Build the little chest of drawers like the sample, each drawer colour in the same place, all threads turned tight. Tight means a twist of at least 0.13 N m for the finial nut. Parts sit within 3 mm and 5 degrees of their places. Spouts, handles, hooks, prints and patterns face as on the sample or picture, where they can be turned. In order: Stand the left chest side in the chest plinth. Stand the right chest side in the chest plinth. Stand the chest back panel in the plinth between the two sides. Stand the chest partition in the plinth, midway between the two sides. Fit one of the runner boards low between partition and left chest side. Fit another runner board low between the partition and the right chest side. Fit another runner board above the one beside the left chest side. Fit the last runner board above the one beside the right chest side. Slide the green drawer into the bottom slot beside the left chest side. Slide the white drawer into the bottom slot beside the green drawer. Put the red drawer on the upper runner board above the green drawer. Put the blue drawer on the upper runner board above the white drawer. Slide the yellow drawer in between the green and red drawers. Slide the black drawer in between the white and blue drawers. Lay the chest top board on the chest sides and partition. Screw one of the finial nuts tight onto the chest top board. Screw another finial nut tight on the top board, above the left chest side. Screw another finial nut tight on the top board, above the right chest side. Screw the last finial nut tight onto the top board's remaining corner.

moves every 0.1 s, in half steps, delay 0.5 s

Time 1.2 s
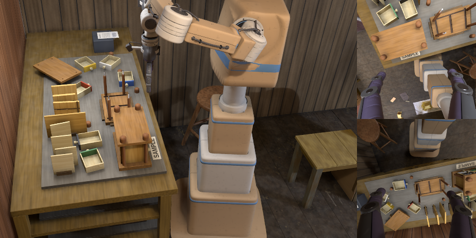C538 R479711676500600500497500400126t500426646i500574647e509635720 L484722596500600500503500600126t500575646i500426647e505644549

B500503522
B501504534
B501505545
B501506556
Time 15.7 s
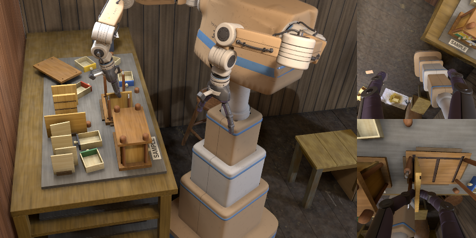C538 R450764631525596510479495598003t500491645i500511646e457667665 L541722536500600500435500576126t500575646i500426647e588644514

hold
hold
R503500500499502502500
R502502497498506503500
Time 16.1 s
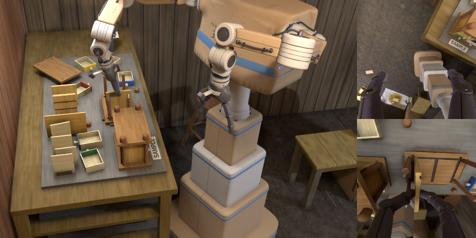C538 R449763632525596510478495597003t500491645i500511646e456667666 L541722536500600500435500576126t500575646i500426647e588644514

hold
hold
hold
R504500501498502499500
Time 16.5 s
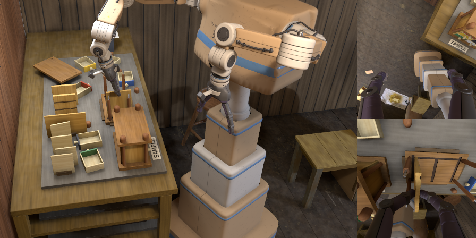C538 R449763632525596510478495597003t500491645i500511646e457667665 L541722536500600500435500576126t500575646i500426647e588644514

R504506501
R503508502499502502500
R503506502
R504502501
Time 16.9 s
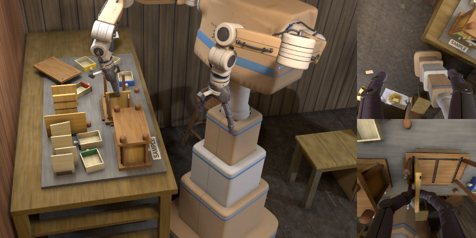C538 R449764631524597509480496598003t500491645i500511646e456667666 L541722536500600500435500576126t500575646i500426647e588644514

hold
hold
hold
R503490502
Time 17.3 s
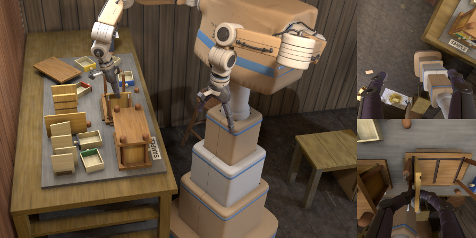C538 R449765631524597508482497598003t500491645i500511646e456668667 L541722536500600500435500576126t500575646i500426647e588644514

R503484502500498500500
R502482504
R501484506
R504490505
hold
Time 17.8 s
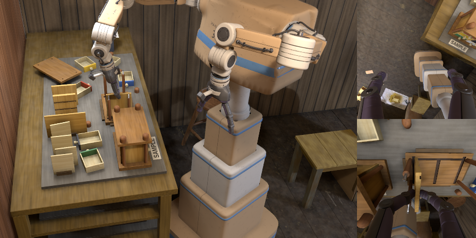C538 R449766631524597507482497598003t500491645i500511646e456668667 L541722536500600500435500576126t500575646i500426647e588644514

hold
hold
R502488501503498500500
R500484503504498498500
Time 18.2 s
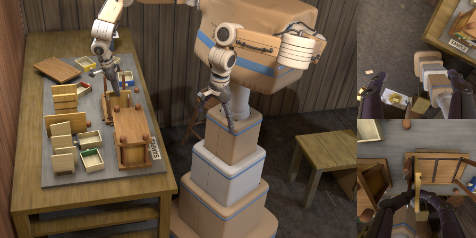C538 R449763632524597507481497598003t500491645i500511646e456667668 L541722536500600500435500576126t500575646i500426647e588644514

R501494498
R505508494
R506518492
R506518489
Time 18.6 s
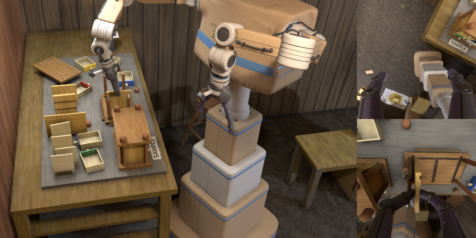C538 R449763632524597508481497598003t500491645i500511646e456667668 L541722536500600500435500576126t500575646i500426647e588644514

R505512494
hold
hold
hold
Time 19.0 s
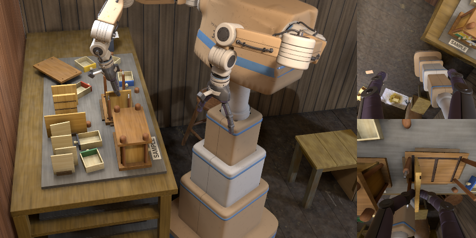C538 R449763631525596510480495598003t500491645i500511646e456667666 L541722536500600500435500576126t500575646i500426647e588644514

R504500498
R505506494
R504508495
R503508500
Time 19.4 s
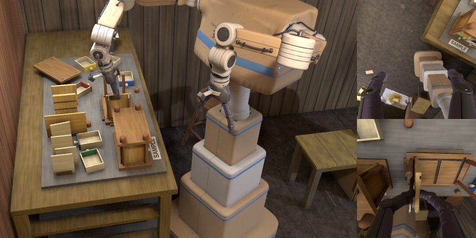C538 R449766630525596510480495598003t500491645i500511646e457669663 L541722536500600500435500576126t500575646i500426647e588644514

R503506502
R503506502
hold
hold
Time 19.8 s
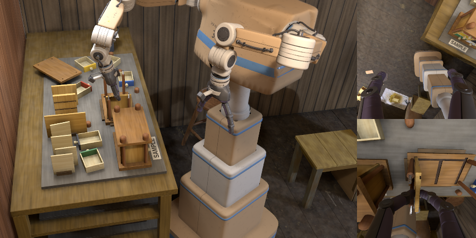C538 R450767629525596510480495598003t500491645i500511646e457670663 L541722536500600500435500576126t500575646i500426647e588644514

Rt500514494i500479490
Rt500505498i500493497
Rt500499500i500501500
Rt500497500i500503500
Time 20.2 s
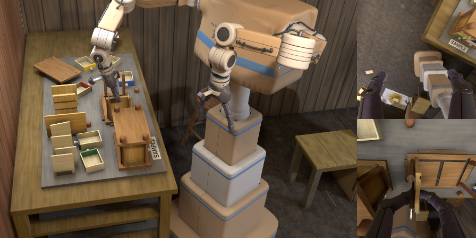C538 R449769629525596509480496598003t500491645i500511646e457671662 L541722536500600500435500576126t500575646i500426647e588644514

Rt500495500i500504500
Rt500488500i500510500
Ri500508500
Rt500493500i500505500
R504496501
hold
R504494501
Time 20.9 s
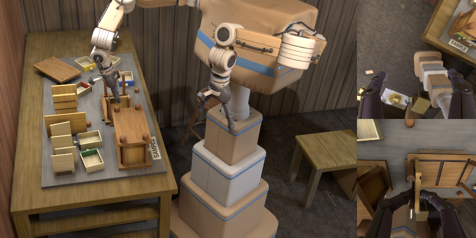C538 R449769629525596509480495598010t500488646i500514646e457671662 L541722536500600500435500576126t500575646i500426647e588644514

R503478502
R503460502
R503452500503506502500
R503452502505514504500
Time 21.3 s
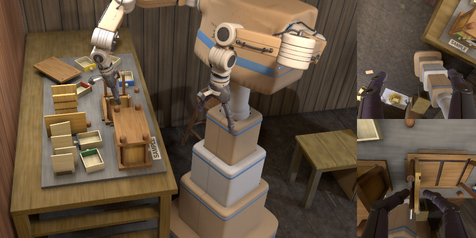C538 R449769629525596509480495598027t500478646i500521646e457671662 L541722536500600500435500576126t500575646i500426647e588644514

R498466509505526506500
R490482517506538509500
R481492533508554513500
R470498545510570517500
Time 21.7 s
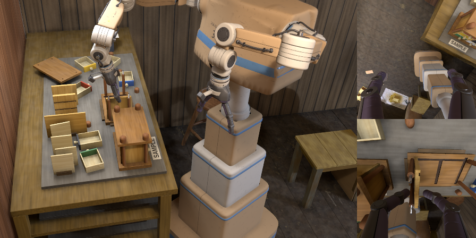C538 R449765629524597509480496598027t500478646i500521646e457669663 L541722536500600500435500576126t500575646i500426647e588644514

R464500553510578520500
R461502556509580519500
R459504552507582518500
R456506550504584518500
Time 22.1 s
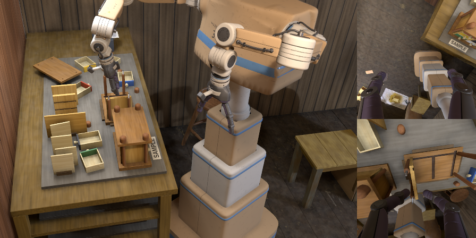C538 R448758630521597509499491600027t500478646i500521646e456665667 L541722536500600500435500576126t500575646i500426647e588644514

R454506543501584518500
R451504533500582517500
R447504525498582516500e501506508
R445504521495584516500
